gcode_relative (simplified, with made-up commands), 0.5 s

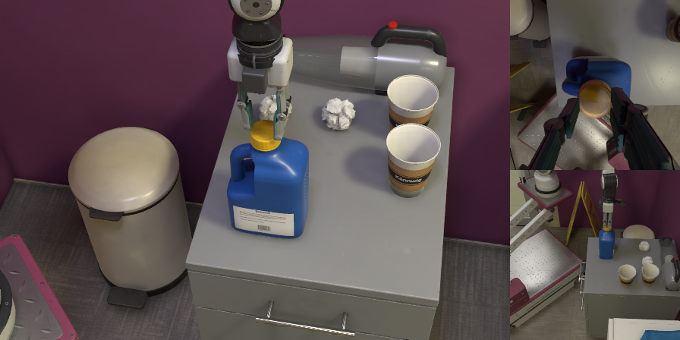R 358 -517 246, -1 0 -100, -72 -69 1, 37. Camera -355 -77 1125, 56 -33 -76, -55 -83 -5

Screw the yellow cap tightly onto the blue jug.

G91 G1 X0.5 Y0.1 Z-9.5 A0.0 B0.0 C0.0 S29.7
